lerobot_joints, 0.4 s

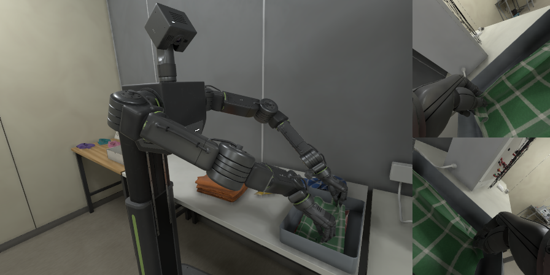R joints 67 -2 -110 61 29 -62 105, 575 62 53, 9 3 -100, 98 -18 9, 0, tips 15 34 105, 19 43 106, 5 40 105, -10 38 102, -23 40 92. L joints 76 39 -123 65 43 -11 65, 630 283 52, 8 -2 -100, -97 21 -9, 0, tips 13 -42 104, 18 -48 107, 3 -37 105, -11 -38 102, -23 -40 91. Torso joints 812. Base. Camera 514 -581 547, -46 85 -25, 88 47 -6
{"right_j1.pos": 66.5, "right_j2.pos": -2.1, "right_j3.pos": -110.2, "right_j4.pos": 60.9, "right_j5.pos": 28.9, "right_j6.pos": -61.9, "right_j7.pos": 105.1, "right_grip.pos": 0, "right_thumb_x.pos": 14.9, "right_thumb_y.pos": 34.1, "right_thumb_z.pos": 105.1, "right_index_x.pos": 18.8, "right_index_y.pos": 43.5, "right_index_z.pos": 105.9, "right_middle_x.pos": 5.2, "right_middle_y.pos": 40.5, "right_middle_z.pos": 105.4, "right_ring_x.pos": -10.4, "right_ring_y.pos": 38.3, "right_ring_z.pos": 102.1, "right_little_x.pos": -23.5, "right_little_y.pos": 40.2, "right_little_z.pos": 91.9, "left_j1.pos": 75.9, "left_j2.pos": 39.4, "left_j3.pos": -122.9, "left_j4.pos": 64.8, "left_j5.pos": 43.4, "left_j6.pos": -10.6, "left_j7.pos": 64.6, "left_grip.pos": 0, "left_thumb_x.pos": 13.4, "left_thumb_y.pos": -42.1, "left_thumb_z.pos": 103.9, "left_index_x.pos": 17.7, "left_index_y.pos": -47.9, "left_index_z.pos": 106.9, "left_middle_x.pos": 2.7, "left_middle_y.pos": -37.5, "left_middle_z.pos": 105.1, "left_ring_x.pos": -10.5, "left_ring_y.pos": -38.0, "left_ring_z.pos": 102.2, "left_little_x.pos": -22.8, "left_little_y.pos": -39.7, "left_little_z.pos": 91.4, "t1.pos": 811.9, "forward.pos": 0.0, "left.pos": 0.0, "turn_left.pos": 0.0}

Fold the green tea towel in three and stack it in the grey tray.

{"right_j1.pos": 64.6, "right_j2.pos": -1.8, "right_j3.pos": -106.5, "right_j4.pos": 59.7, "right_j5.pos": 26.7, "right_j6.pos": -62.2, "right_j7.pos": 102.2, "right_grip.pos": 44, "right_thumb_x.pos": 12.4, "right_thumb_y.pos": 12.5, "right_thumb_z.pos": 104.1, "right_index_x.pos": 18.2, "right_index_y.pos": 63.7, "right_index_z.pos": 106.1, "right_middle_x.pos": 3.3, "right_middle_y.pos": 65.3, "right_middle_z.pos": 106.0, "right_ring_x.pos": -11.4, "right_ring_y.pos": 65.3, "right_ring_z.pos": 103.2, "right_little_x.pos": -23.9, "right_little_y.pos": 65.3, "right_little_z.pos": 92.1, "left_j1.pos": 76.7, "left_j2.pos": 38.1, "left_j3.pos": -124.8, "left_j4.pos": 63.2, "left_j5.pos": 45.4, "left_j6.pos": -9.5, "left_j7.pos": 64.2, "left_grip.pos": 43, "left_thumb_x.pos": 12.7, "left_thumb_y.pos": -13.6, "left_thumb_z.pos": 105.0, "left_index_x.pos": 17.9, "left_index_y.pos": -67.3, "left_index_z.pos": 106.4, "left_middle_x.pos": 2.4, "left_middle_y.pos": -63.2, "left_middle_z.pos": 105.9, "left_ring_x.pos": -11.1, "left_ring_y.pos": -64.5, "left_ring_z.pos": 102.6, "left_little_x.pos": -23.6, "left_little_y.pos": -66.1, "left_little_z.pos": 92.5, "t1.pos": 811.9, "forward.pos": 0.1, "left.pos": -0.1, "turn_left.pos": 0.0}
